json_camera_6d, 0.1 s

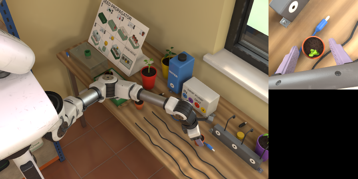R 295 217 1374, 43 60 67, 5 73 -68, 66. Base. Camera 1217, -2 -68 -74
{"arm": {"position": [0.295, 0.217, 1.374], "rotation": [0.900, -0.326, -0.290, 0.046, 0.732, -0.679], "gripper": 0.066}, "base": [0.000, 0.000, 0.000]}

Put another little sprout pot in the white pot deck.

{"arm": {"position": [0.294, 0.216, 1.375], "rotation": [0.900, -0.326, -0.290, 0.046, 0.732, -0.679], "gripper": 0.045}, "base": [0.000, 0.000, 0.000]}
